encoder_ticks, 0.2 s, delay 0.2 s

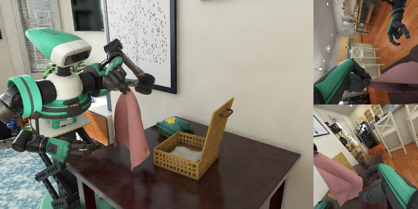R joints 3 59 8 130 84 -30 57, 510 -166 920, 17 94 -31, 98 -18 1, 41, tips 15 19 125, 23 75 125, 7 75 125, -10 40 66, -21 39 60. L joints 101 21 -48 104 56 -86 -17, 577 -13 1113, 66 13 -74, -30 95 -9, 0, tips 13 -40 125, 24 -49 125, 4 -48 125, -10 -43 56, -22 -42 51. Torso joints 139. Camera 1264 -603 1352, -63 71 -32, 75 66 -3
2079,2717,2143,3524,3001,1704,2695,41,15,19,125,23,75,125,7,75,125,-10,40,66,-21,39,60,3192,2290,1507,3228,2682,1069,1859,0,13,-40,125,24,-49,125,4,-48,125,-10,-43,56,-22,-42,51,139

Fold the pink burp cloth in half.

2039,2682,2151,3526,3008,1733,2662,41,15,19,125,23,75,125,7,75,125,-10,40,66,-21,39,60,3192,2290,1507,3228,2682,1069,1859,0,17,-60,117,21,-40,122,5,-39,121,-10,-43,56,-21,-42,51,139
